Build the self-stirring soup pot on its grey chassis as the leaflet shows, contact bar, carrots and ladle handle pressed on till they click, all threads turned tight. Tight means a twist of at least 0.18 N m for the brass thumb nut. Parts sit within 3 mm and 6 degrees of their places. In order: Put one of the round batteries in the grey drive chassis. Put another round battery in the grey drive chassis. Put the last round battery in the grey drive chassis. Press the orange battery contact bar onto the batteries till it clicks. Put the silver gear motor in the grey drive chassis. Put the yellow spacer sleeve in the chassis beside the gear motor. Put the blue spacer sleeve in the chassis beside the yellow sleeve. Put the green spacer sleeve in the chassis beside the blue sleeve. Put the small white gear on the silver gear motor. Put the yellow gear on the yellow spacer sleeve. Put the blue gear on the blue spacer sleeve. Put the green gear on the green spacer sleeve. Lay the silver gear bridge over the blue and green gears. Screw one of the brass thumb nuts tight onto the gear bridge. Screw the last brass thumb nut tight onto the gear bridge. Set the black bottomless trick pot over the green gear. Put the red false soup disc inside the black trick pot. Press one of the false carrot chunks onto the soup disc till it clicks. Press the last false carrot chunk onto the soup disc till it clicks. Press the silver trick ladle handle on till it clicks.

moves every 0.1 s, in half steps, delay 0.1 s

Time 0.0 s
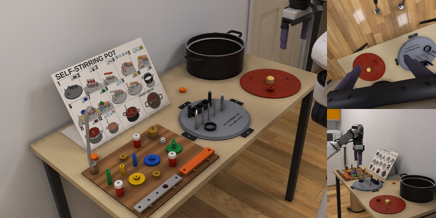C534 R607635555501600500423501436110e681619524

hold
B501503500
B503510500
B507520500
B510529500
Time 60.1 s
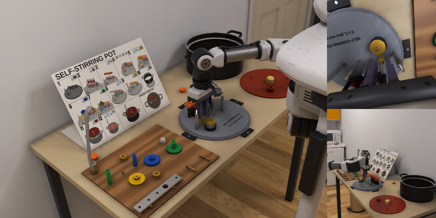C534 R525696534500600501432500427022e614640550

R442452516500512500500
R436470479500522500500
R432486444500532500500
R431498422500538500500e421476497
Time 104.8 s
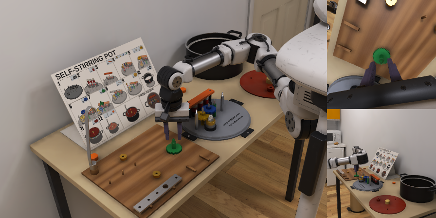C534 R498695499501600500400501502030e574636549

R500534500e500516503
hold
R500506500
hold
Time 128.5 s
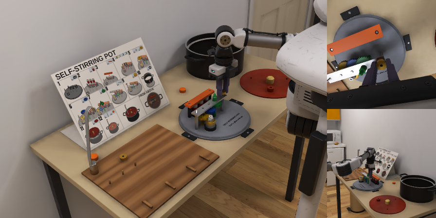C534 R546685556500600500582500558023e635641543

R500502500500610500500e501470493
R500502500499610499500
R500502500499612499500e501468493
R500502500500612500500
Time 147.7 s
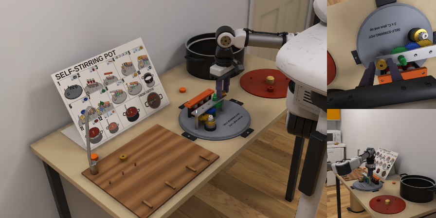C534 R546685556499600500440500420033e636641542

R500500500501382499500e499486499
R500500500500384500500e499486499
R500500500500384500500
R500500500501382501500e500504500
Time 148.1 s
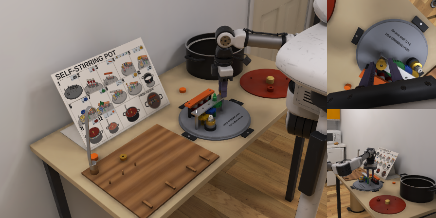C534 R546685556500600500519500402033e635641542

R500500500501382501500e504486496
R500498500500382500500e501490499
R500500500500382500500
R500502500500382500500e500498500
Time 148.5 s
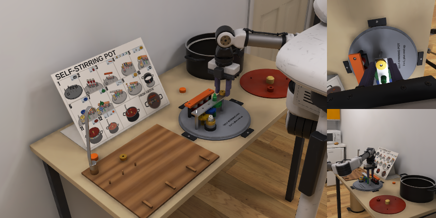C534 R546685556500600500586500449033e635641542

R500500500501384501500e500486497
R500498500501384501500
R500500500500382500500e499520504
R500502500500382500500
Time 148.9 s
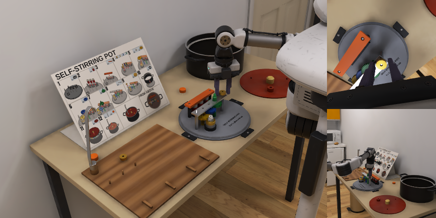C534 R546685556500600500596500529033e635642543

R500500500500408500500e497512503
R500500500500452500500
hold
hold
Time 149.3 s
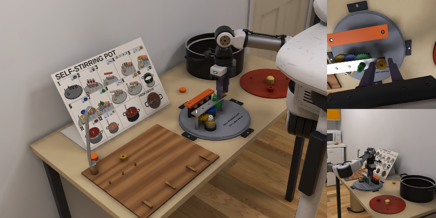C534 R546685556501600500560500580033e634644543

R500500500500500500481
hold
hold
hold
hold
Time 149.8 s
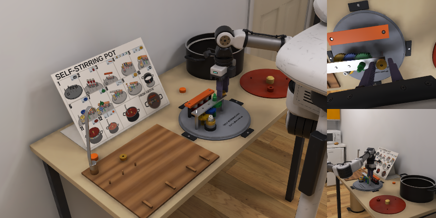C534 R546685556501600500560500580028e634644543

hold
R500500500500526500500e507470493
R500500500500570500500e508448489
R500500500500604500500e510450487
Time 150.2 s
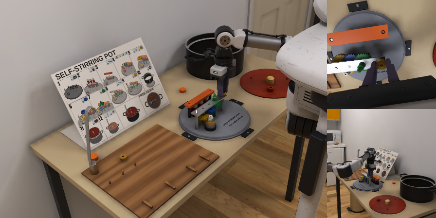C534 R546685556500600500564500576023e635643543

R500500500500616500500
R500500500500616500500e503470492
R500500500500616500500
R500500500500618500500
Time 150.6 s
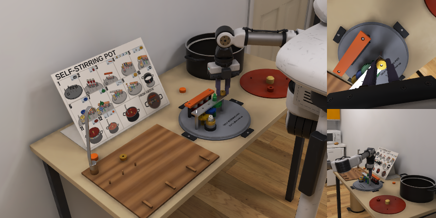C534 R546685556500600500600500510023e636634541

R500500500500618500500
R500500500499618499500
R500500500499618499500e500470492
R500500500500618500500e499460487
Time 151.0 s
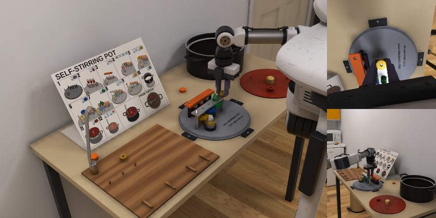C534 R546685556500600500574500433023e636630540

R500500500500618500500
R500498500499618499500
R500498500499618499500e501502501
R500498500499618501500
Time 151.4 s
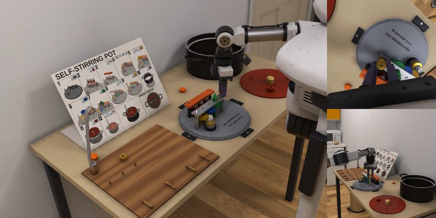C534 R546685556500600500499500400023e635623538

R500498500499616501500e501506501
R500498500500618500500e500506503
R500498500499618499500
R500498500499618501500e500500500
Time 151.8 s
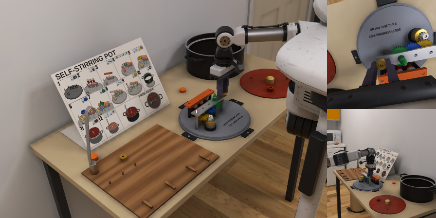C534 R546685556500600501425500433023e636625538

R500498500499618501500
R500498500500618500500e500502500
R500498500500618500500e500508503
R500498500500618500500
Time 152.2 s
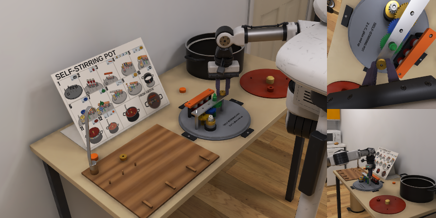C534 R546685556500600501401500511023e635624538

R500498500500618500500e500498500
R500498500499616501500
R500498500499616501500
R500498500500592500500
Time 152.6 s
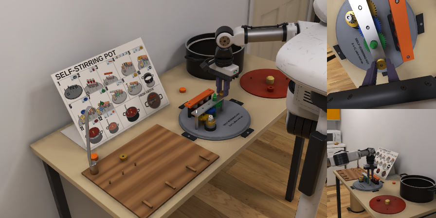C534 R546685556500600500441500581023e635624538

R500498500500550500500
hold
hold
hold
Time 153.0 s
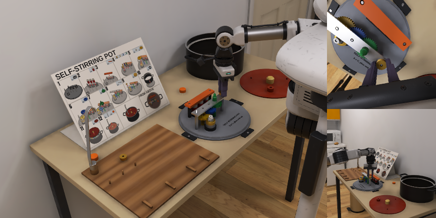C534 R546685556500600500480500598023e635621537

hold
hold
R500496500
hold
hold
R500496500500500500510
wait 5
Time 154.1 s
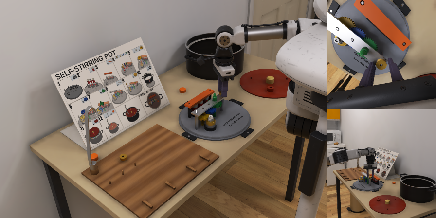C534 R546685556500600500480500598033e635621537

R500502500500476500500
R500500500500436500500
R500500500500404500500
R500500500500392500500e504532510
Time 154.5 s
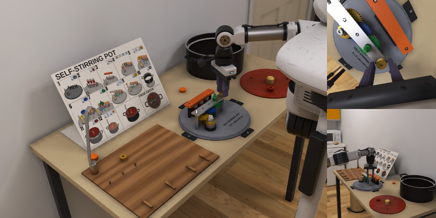C534 R546685556500600500453500588033e635623538

R500502500500392500500
R500500500501392499500
R500500500501390499500e500528508
R501500499500390500500
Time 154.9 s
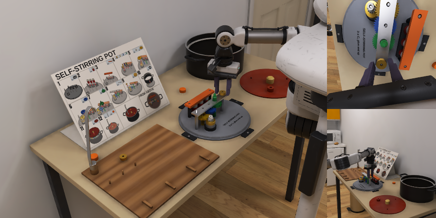C534 R546685556500600500405500530033e636631540

R500500500500392500500
R500500500500392500500e499528507
R500502500500392500500
R500500500500390500500e497522506
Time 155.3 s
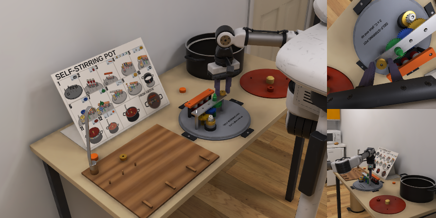C534 R546685556500600500411500455033e636637541

R499500499500390500500
R500500500500392500500
R500502500500392500500e500516503
R500500500501392501500e504484496
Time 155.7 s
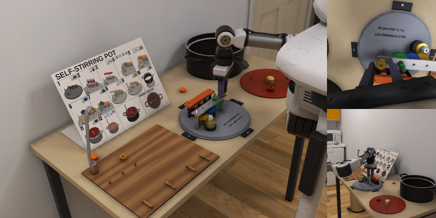C534 R546685556500600500468500405033e635642543

R500500500501390501500e504484496
R500500500500390500500
R500502500500392500500e496516504
R500500500501392501500e503490497
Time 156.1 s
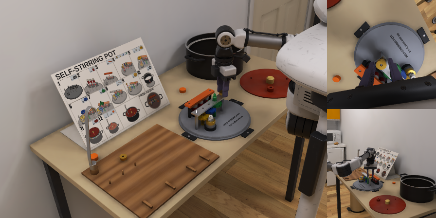C534 R546685556500600499544499410033e635642543

R500498500501392501500e500484497
R500498500501390499500
R500500500500390500500e496516504
R500502500500392500500e503488497
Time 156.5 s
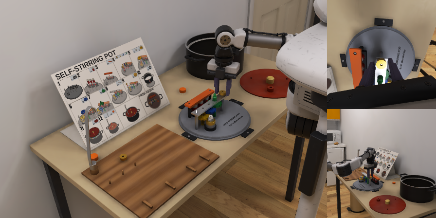C534 R546685556500600500594500467033e635642543

R500500500501416501500
R500498500501456501500e504486496
R500500500500486500500
hold
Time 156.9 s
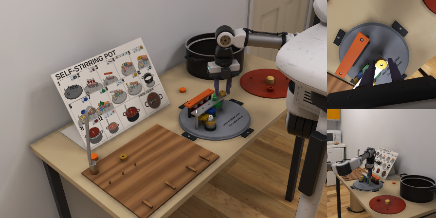C534 R546685556500600500599500514033e635640542

R500500500500500500482
R500500500
hold
hold
hold
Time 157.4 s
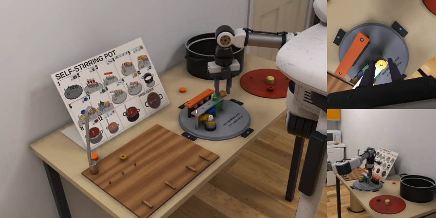C534 R546685556500600500599500515026e635640542

hold
R500500500500526500500
R500500500500570500500
R500500500500604500500e503478494
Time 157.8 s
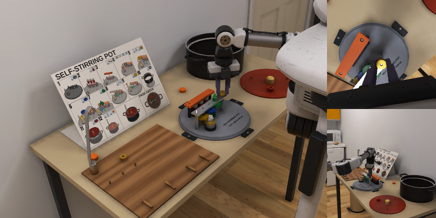C534 R546685556500600500600500509023e635639542

R500500500499614499500e504470493
R500500500499616499500
R500500500500616500500e503468492
R500500500500618500500
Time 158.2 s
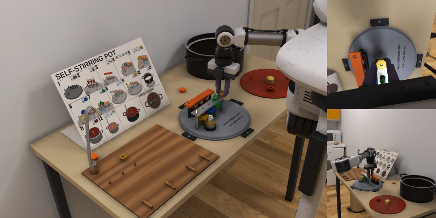C534 R546685556500600500578500437023e636635541

R500500500500618500500e500462489
R500500500500618500500
R500500500499616501500e499460487
R500500500499616501500e500476492
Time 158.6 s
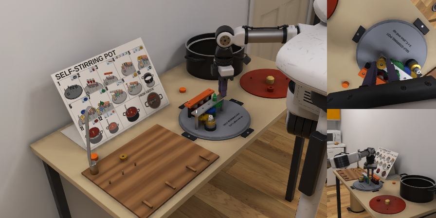C534 R546685556500600500505500400023e636627539

R500500500497616500500e501496499
R500500500497618500500
R501500499500618500500e500502500
R501500499500618500500
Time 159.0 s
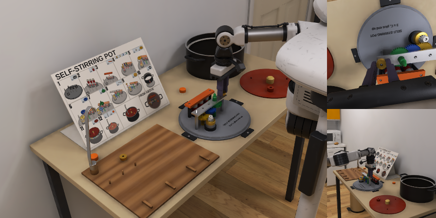C534 R546685556500600500438500422023e635624538

R501500499499616501500e500502500
R501500499499608501500e503510503
R500500500497594500500
R500500500497582500500
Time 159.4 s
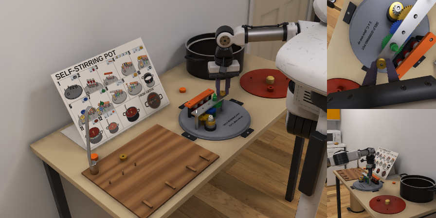C534 R546685556500600501400500501023e636624538

R500500500500576500500e500498500
R500500500500568500500e501514504
R500500500500560500500
R500500500500544500500
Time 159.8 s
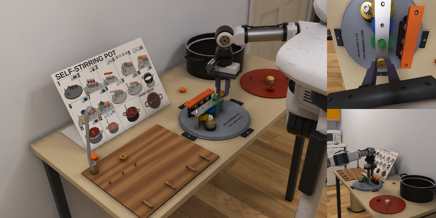C534 R546685556500600500414500552024e635625538

hold
R500500500500508500500
hold
hold
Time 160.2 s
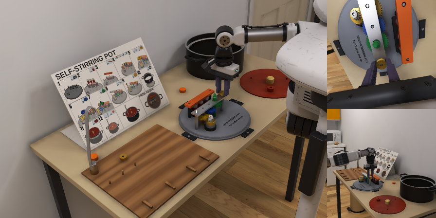C534 R546685556500600500426500567025e635625538

R500500500500530500500
R500498500500554500500
R500498500500544500500
R500500500500518500500
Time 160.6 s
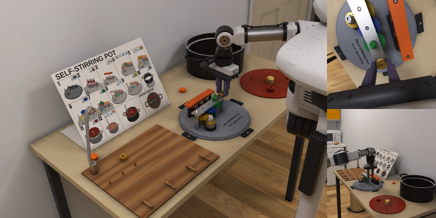C534 R546685556500600500439500580025e635623538

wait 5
R500502500
hold
hold
R500502500500528500500e497484494
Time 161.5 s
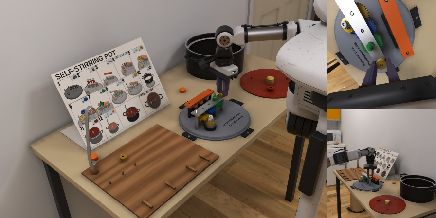C534 R546685556500600500446500584024e635623538

R500502500500554500500
R500502500500544500500
hold
R501500499500506500500
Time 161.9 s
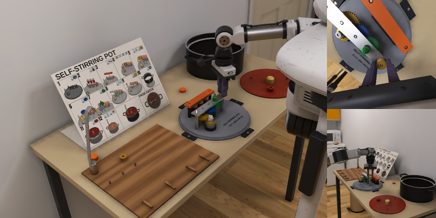C534 R546685556500600500468500595023e635620537

hold
hold
R501500499500504500510
hold
hold
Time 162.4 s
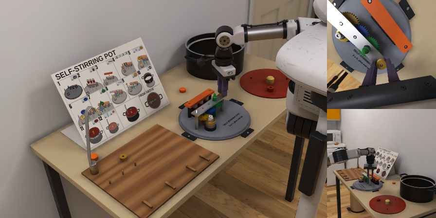C534 R546685556500600500469500595023e635620536

hold
hold
R499500501500500500500
hold
hold
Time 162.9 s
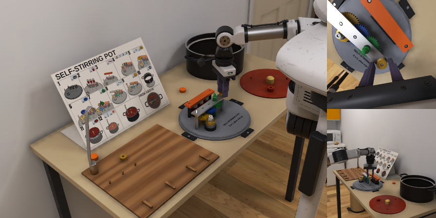C534 R546685556500600500470500595033e635620536

hold
R499486499500498500506
R493472496500494500500e496506504
R477456483500486500500e486514514
R458450469500474500500e466506520
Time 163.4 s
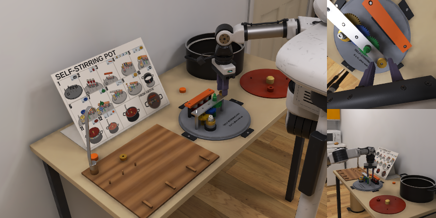C534 R546682555500600500468500595036e635620537

R436460453500466500500e445494524
R422478442500462500500e429492526
R415492438500460500500e419494527
R412498438500460500500e412498526
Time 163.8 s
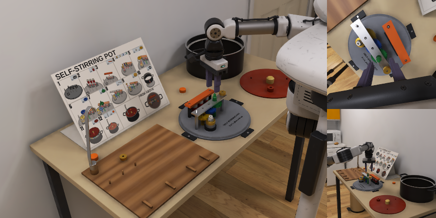C534 R534674546500600500448500586039e625620541

R412498438500460500500e408502524
R414500437500460500500e405502519
R414504437500460500500e402502513
R414508437499460501500e402504507
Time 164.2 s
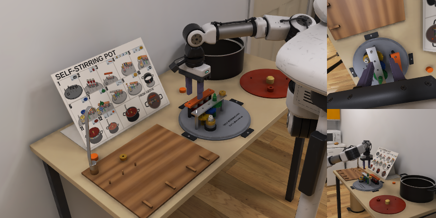C534 R516674533500600501426500567039e606620546

R414512437499460501500
R415518438500460500500
R416526439500460500500
R416532439499460501500e405520490
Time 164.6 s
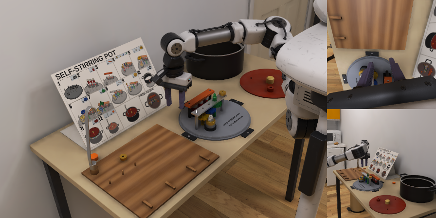C534 R499676520501600500410500544039e585621547

R418538441500460503500
R418540441501460501500
R419542442500460500500
R419540442500460500500e408528468
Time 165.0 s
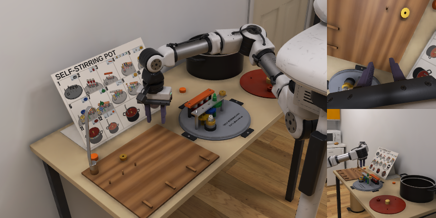C534 R482684508500600500401500516039e565627544

R421540441500460503500e415524463
R421540441500460503500
R425538445500462500500
R433534453500468500500
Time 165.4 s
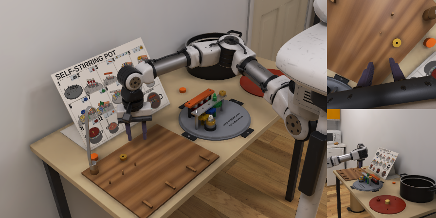C534 R467691497500600500400500491039e546633536

R455530466500478503500
R476526482500488503500
R492516494
hold
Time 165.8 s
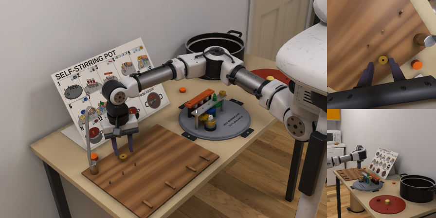C534 R455698488500600500405500470039e536638530

hold
R500498500500500500500
R499500501
R499510501e499498499
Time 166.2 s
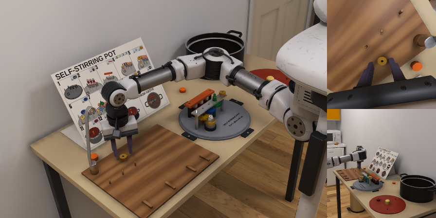C534 R455699488500600500405500470039e536639530

R499522501
R500528500
R500528500
R500518500
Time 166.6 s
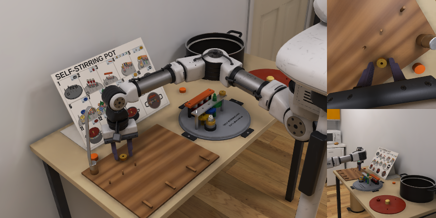C534 R455703488500600500405500470039e535640530

hold
hold
R500500500500500500475
hold
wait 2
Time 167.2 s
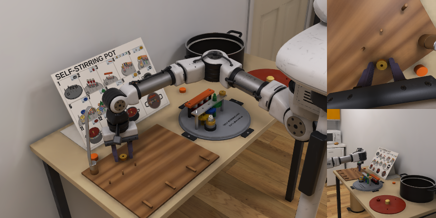C534 R455705488500600500405500470039e535641530

hold
hold
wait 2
R500486500
R501472501
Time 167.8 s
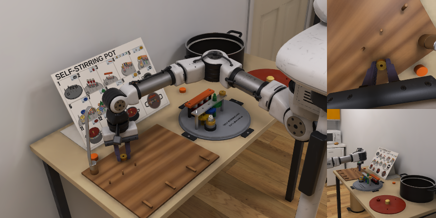C534 R455705488500600500405500470023e535641530

R516462510500492500500
R534462520500484500500e534476523
R557464534499474499500e554476537
R575470544499466499500e572480547
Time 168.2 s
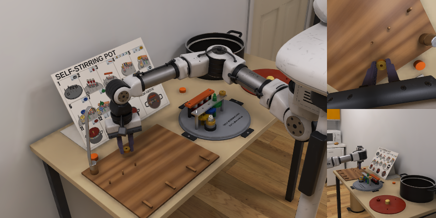C534 R459697491500600500407500463023e539638532

R584474549500462500500e585486551
R586474549500460500500e585490545
R586472549500460500500e589492541
R585472551499460499500e591494537
